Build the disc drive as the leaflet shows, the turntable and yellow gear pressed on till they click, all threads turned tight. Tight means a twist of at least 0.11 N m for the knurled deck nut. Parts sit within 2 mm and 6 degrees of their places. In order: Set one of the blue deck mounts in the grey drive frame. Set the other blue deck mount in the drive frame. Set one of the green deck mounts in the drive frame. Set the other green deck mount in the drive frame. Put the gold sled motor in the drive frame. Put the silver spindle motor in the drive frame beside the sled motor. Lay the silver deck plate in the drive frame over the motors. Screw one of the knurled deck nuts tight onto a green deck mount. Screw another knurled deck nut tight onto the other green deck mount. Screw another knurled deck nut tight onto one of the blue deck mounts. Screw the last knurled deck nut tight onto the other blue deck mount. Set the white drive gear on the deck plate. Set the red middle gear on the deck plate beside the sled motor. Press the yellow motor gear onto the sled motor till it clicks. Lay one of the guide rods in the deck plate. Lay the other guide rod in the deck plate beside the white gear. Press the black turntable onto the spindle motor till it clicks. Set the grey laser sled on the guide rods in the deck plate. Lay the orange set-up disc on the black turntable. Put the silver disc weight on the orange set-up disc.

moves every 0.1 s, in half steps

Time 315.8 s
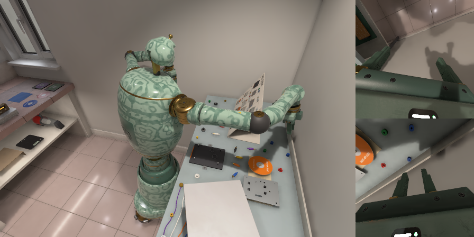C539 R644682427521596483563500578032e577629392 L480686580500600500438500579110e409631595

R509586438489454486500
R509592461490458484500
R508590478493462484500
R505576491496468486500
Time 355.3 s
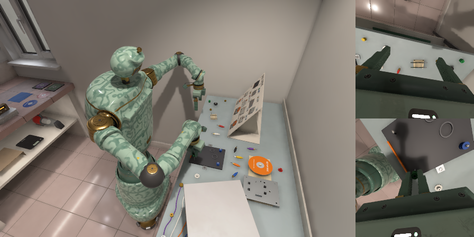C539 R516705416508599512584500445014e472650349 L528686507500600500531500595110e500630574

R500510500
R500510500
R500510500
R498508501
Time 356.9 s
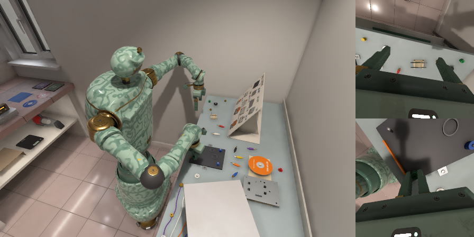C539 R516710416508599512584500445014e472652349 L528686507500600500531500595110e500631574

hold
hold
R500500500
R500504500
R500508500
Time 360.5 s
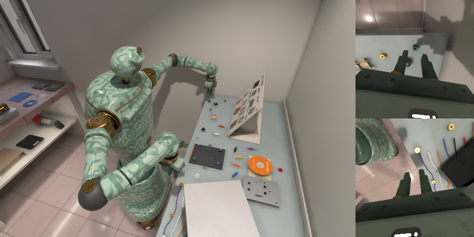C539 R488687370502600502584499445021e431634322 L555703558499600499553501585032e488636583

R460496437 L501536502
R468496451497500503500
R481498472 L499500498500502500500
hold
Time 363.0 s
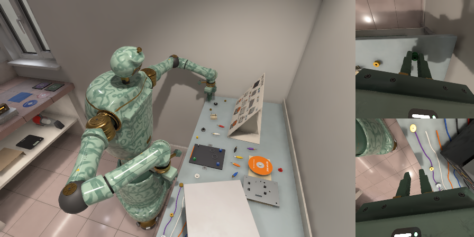C539 R481686360500600500584500445021e420633321 L556711558500600499555501584014e489638582

L488444454500504500500
L479446427501506502500e510484497
L473460406501506502500
L471478394500506500500
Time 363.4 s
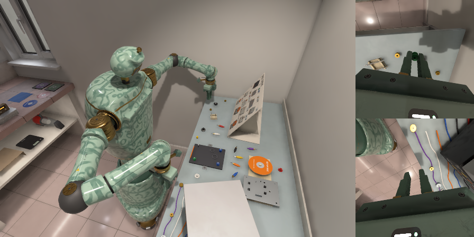C539 R481686360500600500584500445021e420633321 L552700544500600500558500582014e490635581

L470492390500508500500
L469496388498508501500
L469500388498506501500
L469500388498506501500
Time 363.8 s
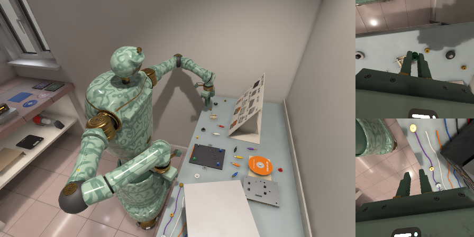C539 R481686360500600500584500445021e420633321 L545699521500600500562500579014e499635576

L470500390500506500500e557490449
L470500390500508500500
L469498388498508501500
L467500389498506501500
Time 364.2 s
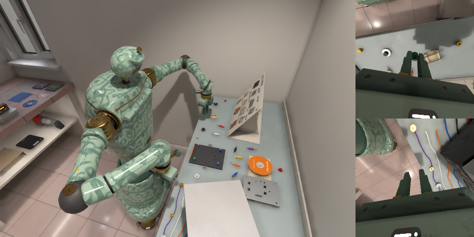C539 R481686360500600500584500445021e420633321 L539699497500600500566500575014e511633563

L468500391498506501500
L468498391498506501500
L468498391498506501500
L470498390498508501500
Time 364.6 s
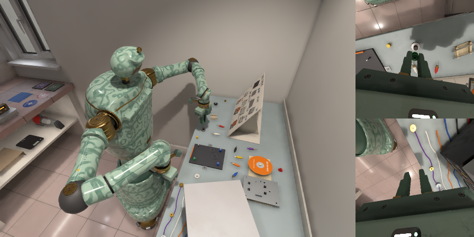C539 R481686360500600500584500445021e420633321 L532699474500600500569500573014e522632545

L470500390498508501500
L470500390500506500500
L470502398500506500500
L473502408497506499500
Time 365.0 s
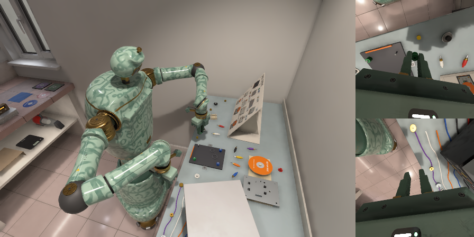C539 R481686360500600500584500445021e420633321 L526700451499600501572500569014e528631522

L479508427497504499500
L485510446498504501500
L493508471
L497502490
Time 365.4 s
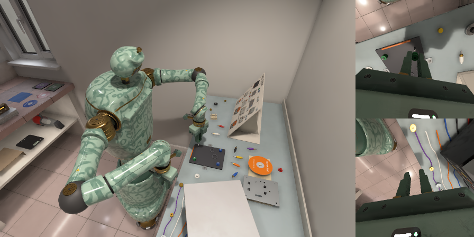C539 R481686360500600500584500445021e420633321 L522701439499600500574500567014e528633510

hold
hold
hold
L501502502
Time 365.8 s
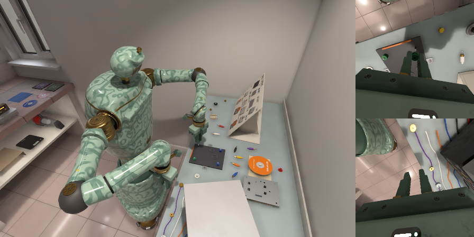C539 R481686360500600500584500445021e420633321 L522701439499600500574501567014e528633510

L501506502
L501510502
L499510503
L499510503
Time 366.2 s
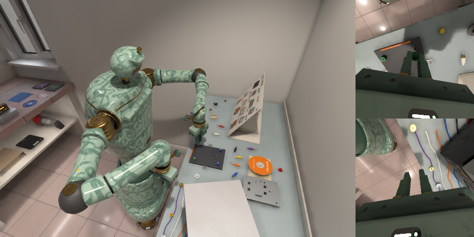C539 R481686360500600500584500445021e420633321 L522704439499600500574501567014e528634510

L500510500
L500510500
L500510500
L498510501
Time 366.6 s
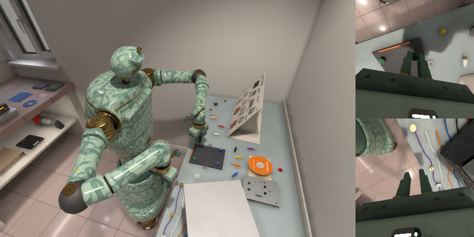C539 R481686360500600500584500445021e420633321 L523706439499600500574501567014e528636510

L498508501
L498508501
L500508500
L500508500
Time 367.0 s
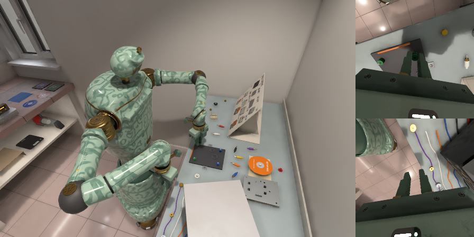C539 R481686360500600500584500445021e420633321 L522708439499600500574501567014e528637510

L500506500
L498506501
L498506501
L498508501
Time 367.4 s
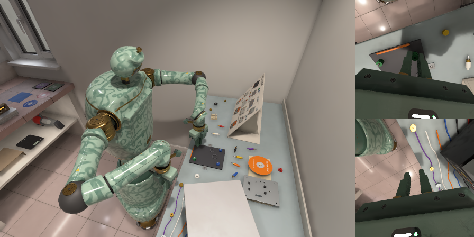C539 R481686360500600500584500445021e420633321 L522709439499600500574501567014e528638510

L500508500
L500510500
L501514502
L500500500
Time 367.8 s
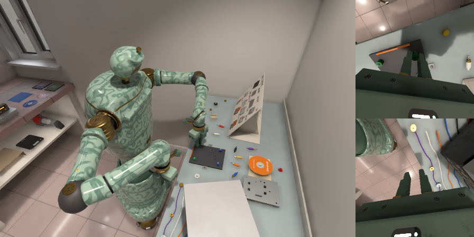C539 R481686360500600500584500445021e420633321 L522710439499600500574501567014e528638510

hold
hold
hold
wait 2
L499502503
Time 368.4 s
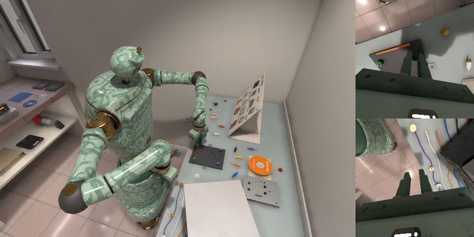C539 R481686360500600500584500445021e420633321 L523710439499600500574501567014e528638510

L499506503
L499508503
L498508501
L498508501
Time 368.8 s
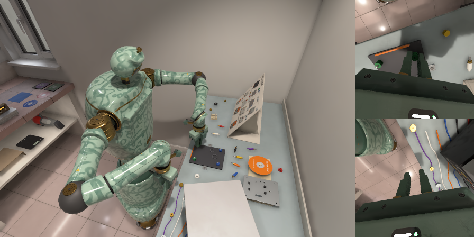C539 R481686360500600500584500445021e420633321 L522711439499600500574501567014e528639510

L498510501
L499510503
L499508503
L499506503
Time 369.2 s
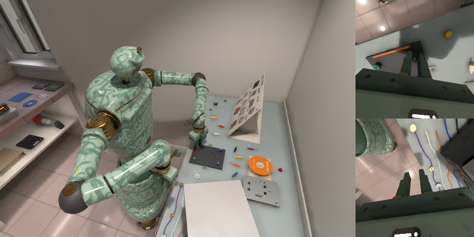C539 R481686360500600500584500445021e420633321 L523713439499600500574501567014e528641510

hold
hold
hold
L499500503502500499510
L499500503502500499507
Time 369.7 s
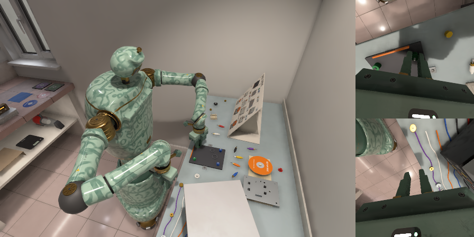C539 R481686360500600500584500445021e420633321 L523714439499600500574500567014e528641510

hold
hold
hold
hold
R514488517500500500515 L498484501
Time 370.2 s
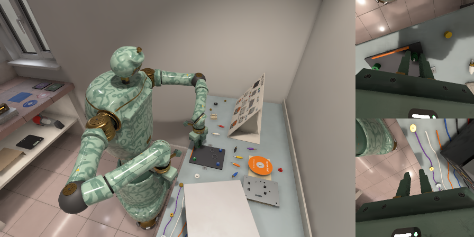C539 R481686360500600500584500445027e420633321 L522713440499600501574500567021e528641510

R532480536 L498466501
R551486555 L499450504
R558504566 L501440510
R552534559 L503430530
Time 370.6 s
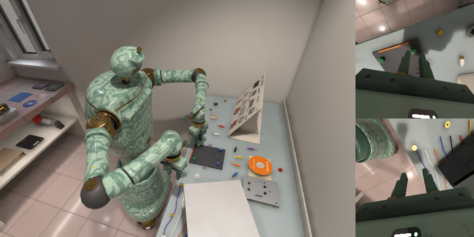C539 R492685372500600500584500445036e435633324 L522702441500600501575500567021e529634511

R541562546 L504424553
R526574530499500498500 L503434579
R512574517 L506454594500500500500
R504564507 L507472605
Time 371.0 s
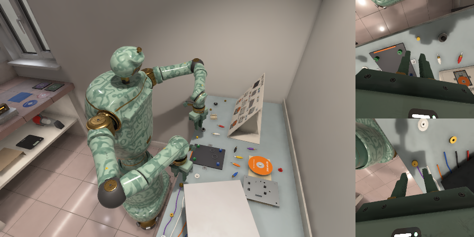C539 R497700377500600500584500445036e444640327 L524690458500600500574500567021e527625527

R501550504 L509484608
R498528501 L507490611
R498510501 L507492611
L507492611
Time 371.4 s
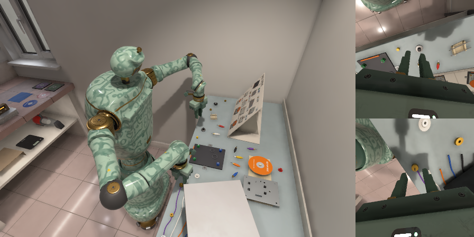C539 R497706378500600500584500445036e445643328 L526688481500600500574500567021e519625550

L507494611
R500498500 L507494603
L506494592502500499500
L505494576
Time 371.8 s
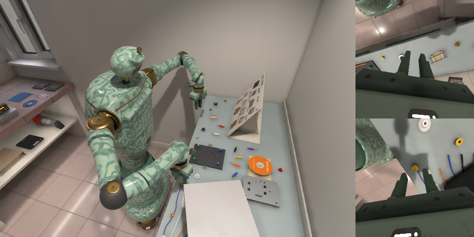C539 R497705378500600500584500445036e445643328 L527687499500600499574500567021e506628569

L502496560
L502498535
hold
hold
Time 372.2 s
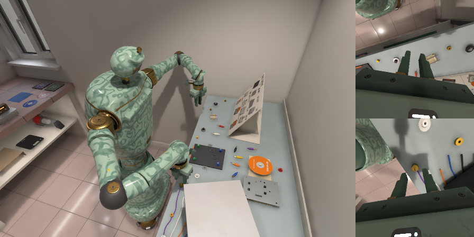C539 R497705378500600500584500445036e445643328 L528686507500600500575500567021e500629574

hold
R500514500
R500528500
R498536501
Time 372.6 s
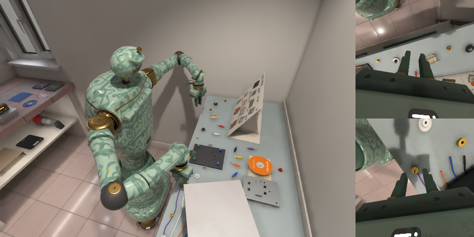C539 R497709378500600500584500445036e445645328 L528686507500600500574500567021e500629574

R497534499
R499528498
R498522501
hold
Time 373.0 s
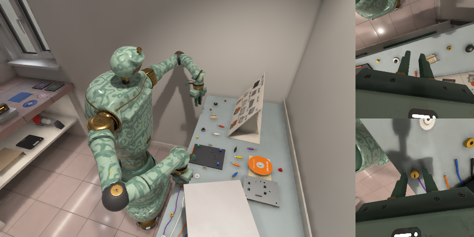C539 R497715378500600500584500445036e445648328 L528686507500600500574500567021e500629574

R500504500
R500500500
R498500501500500500477
R498498501
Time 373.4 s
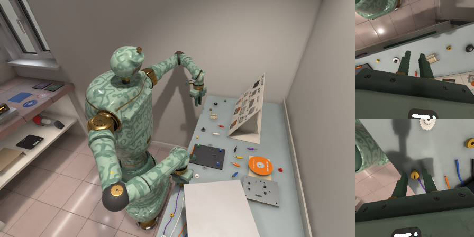C539 R497715378500600500584500445020e445648328 L528686507500600500574500567021e500629574

hold
hold
hold
R500500500500500500493
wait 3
R498488501
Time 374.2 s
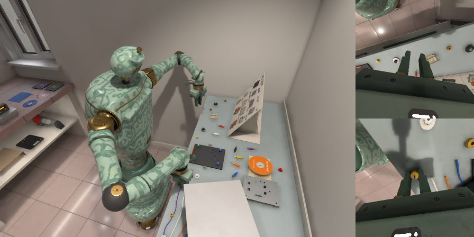C539 R497715378500600500584500445018e445648328 L528686507500600500574500567021e500629574

R500474500
R503460503
R508450512
R525444534
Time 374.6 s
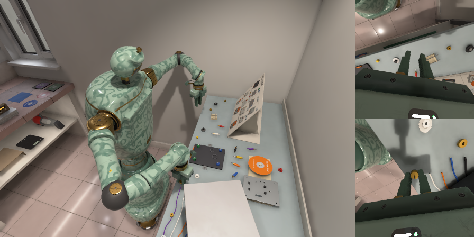C539 R498708379500600500584500445018e446645328 L528686507500600500574500567021e500629574

R547444557
R562460573
R569478579
R572490582
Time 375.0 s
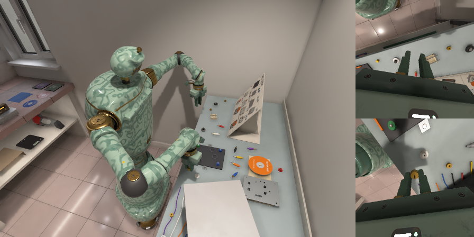C539 R510699393499600500584500445018e462641338 L528686507500600500574500567021e500629574

R572494584 L498498501
R572498584
R572500584
R572502584
